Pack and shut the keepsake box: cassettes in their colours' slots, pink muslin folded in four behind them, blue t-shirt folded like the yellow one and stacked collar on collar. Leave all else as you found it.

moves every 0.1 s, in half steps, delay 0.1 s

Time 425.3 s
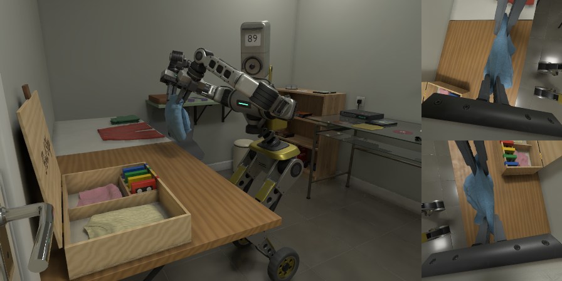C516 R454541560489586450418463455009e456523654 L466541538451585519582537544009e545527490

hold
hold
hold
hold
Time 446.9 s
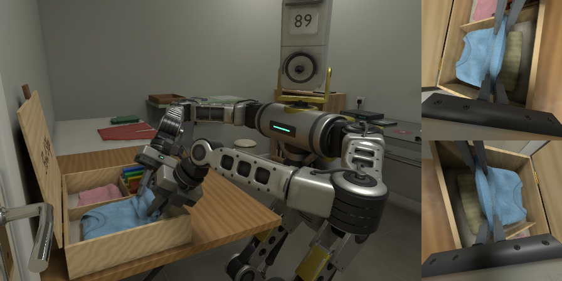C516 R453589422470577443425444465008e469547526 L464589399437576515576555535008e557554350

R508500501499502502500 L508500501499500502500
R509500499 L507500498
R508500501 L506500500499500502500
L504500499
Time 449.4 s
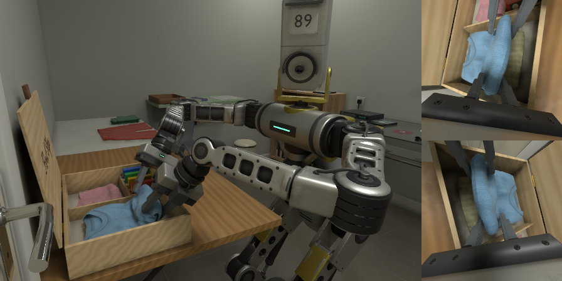C516 R452587421469576442426443465034e469546525 L463587398436575514575557535034e558553350

R506492508500500500503 L511492499499500497503
R510486514 L515484499
R511480516498502499504 L521480501500500500505
R511476516 L523478499
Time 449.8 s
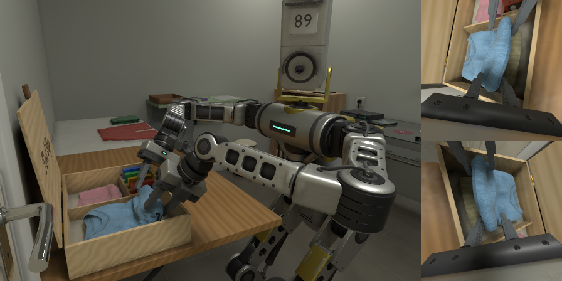C516 R454584424469575442425443466039e470545528 L467584398436576514575557534039e560552349

R511476516501500498500 L520476498
R511476516 L518476497501500498500
R509476518 L520476498
R510476516e504484512 L518474497
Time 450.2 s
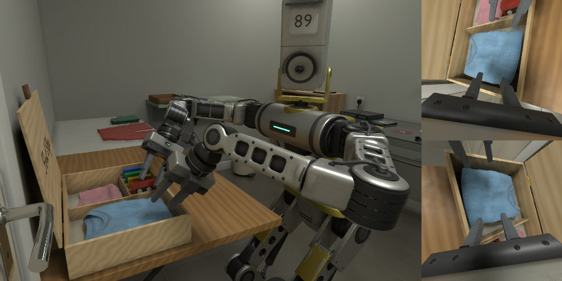C516 R457579427469576442425444465039e471543531 L471579398437576514575556534039e563549347

R508474513501500498500e504480512 L516474497501500498500
R506474513 L516474497
R506474513 L513474498
R505478510 L509478499
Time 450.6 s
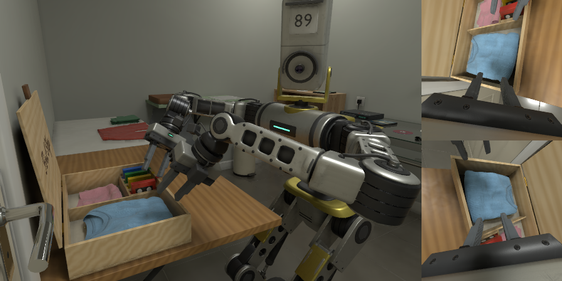C516 R458573430470576443425444465039e472539534 L474573397437577514576555535039e565547347

R502484507 L506486500501500498500
R501494503501500498500 L503492499
R500498500
hold
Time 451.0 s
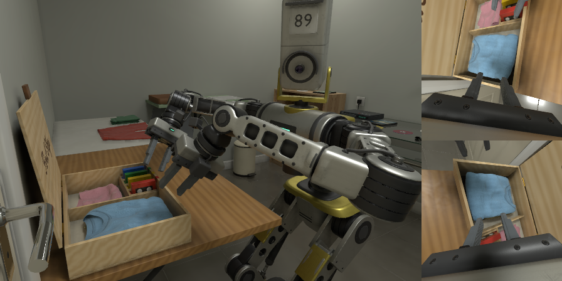C516 R459571431471577443424445465039e472539534 L475571397438577514576555535039e565546347

hold
hold
hold
L500502500
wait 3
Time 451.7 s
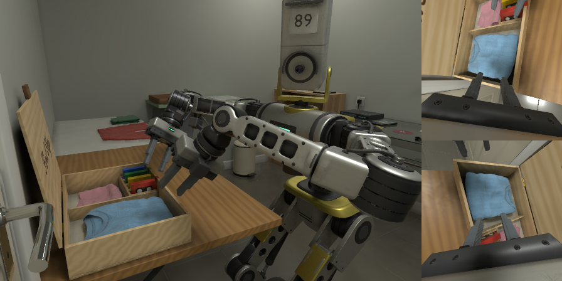C516 R459571431471577443424445465039e472539534 L475571397438577514576555535039e565546347

R500496500500502500500 L504498499500498500503
R498492499497506501503 L507496498501498498504
R496488499496510501500 L510492495
R494486500496510499504 L513492494501500496504
R494482498494512500500 L516490495500498494500
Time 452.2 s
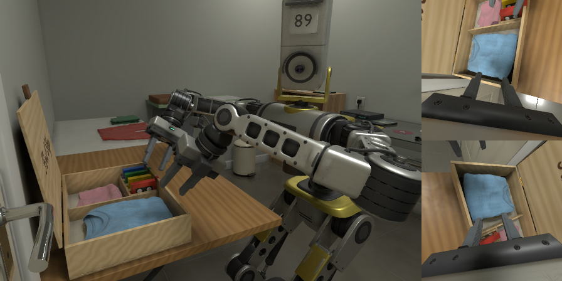C516 R458569431467575443422444471044e472538534 L477570396439578514577553536047e566545346

R492478498492516499500 L519488494500498494504
R490474497492518499500 L522486490500498494500
R489472496492520499506 L527484490501498492505
R487470496490522499500 L528482490501498492500
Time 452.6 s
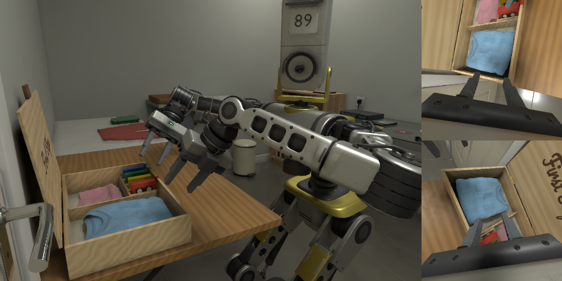C516 R456564431461572443419443483050e472536533 L482567394443581513578550537056e569543345

R485468495487524500500 L528484490501498492505e518482495
R483468494487524500500 L531486489501496492500
R483468494490524499505 L533488490501496492504
R481466494490524499500 L532490492501498490500
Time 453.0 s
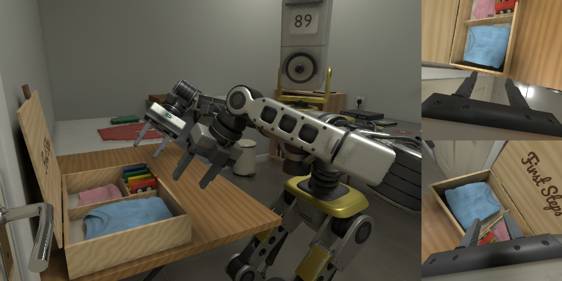C516 R452556429450567445418443506055e472534530 L489563392448585512581544539065e573540344

R481466494489524501503 L530492491501498490505
R480468496489524501500 L530494491501498492500
R480466496488522498503e502482482 L532498492501498492500
R479466493486520498500e503480484 L532500492501498492500
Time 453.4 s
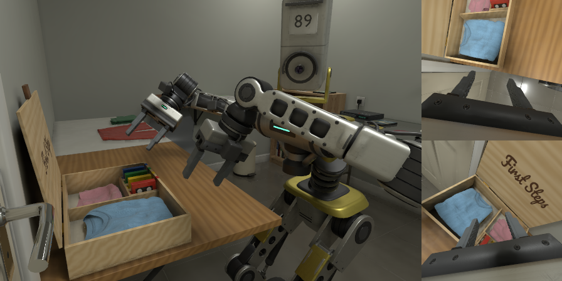C516 R448549428442563449420445523061e472530526 L495562390453587512583539541070e577539343

R480468491484520499500 L532500492501498492504
R478466491482518498500 L533500494501498492500
R477464488480514498503 L533502494499500491500
R474464489478514497500 L534502492499500491500
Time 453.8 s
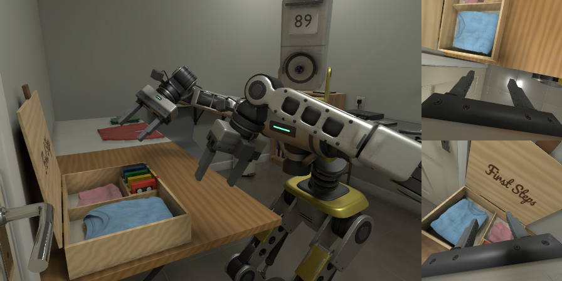C516 R444542426436558450423451541064e472528523 L503562389458590512584533542074e581538343

R472466489478514497500 L534500492499498491505
R473466487479514499500 L533500494500498494500
R471466486479514499503 L533502494500500494500
R469464486478514497500 L535502495501500492500
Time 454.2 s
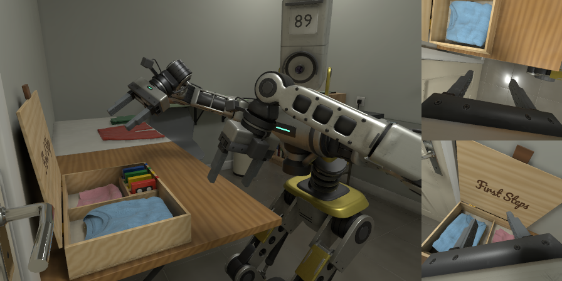C516 R437534424431551448428460557067e472528520 L510562387463592511586529542079e586539342

R467464485478514497500 L535502495499500491504
R465464484478514497500 L535502495499498491500
R465464484478514497504 L535502495501498492500
R463464486479514499500 L535500495501498492500
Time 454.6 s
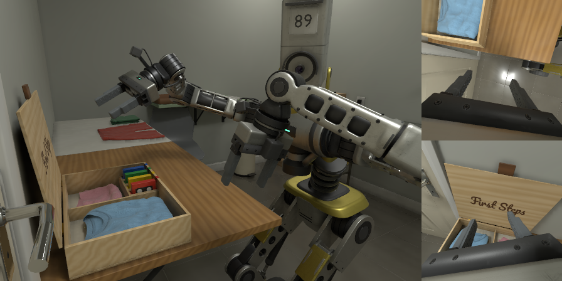C516 R429525420426543448435475572071e471528516 L519563386470595510587523543083e590539341

R461464485479514499500 L535500495499500491504
R461466483480514498500 L535502497498500493500
R465468484480514498500 L532502498500500494500
R469470486482512498500 L528502497500498494500
